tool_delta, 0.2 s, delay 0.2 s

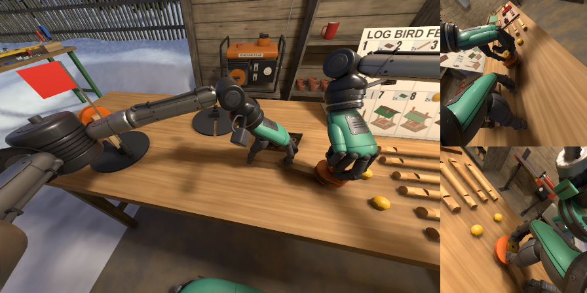R 265 305 210, 0 100 -1, 12 -1 -99, 19, tips 15 29 124, 23 63 125, 6 64 125, -10 40 65, -22 39 59. L 117 329 256, 2 100 0, -100 2 6, 86, tips 15 4 125, 24 -97 125, 7 -97 125, -10 -40 66, -21 -40 59. Base. Head 11 30. Camera 357, -4 72 69, 100 6 0

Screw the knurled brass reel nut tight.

R500501501500500575484t504536484i497480492m499481492r500500496l501500496 L500501504498501500499t500500499i500499499m500502501r500500500l500500499 B500500500 E499500
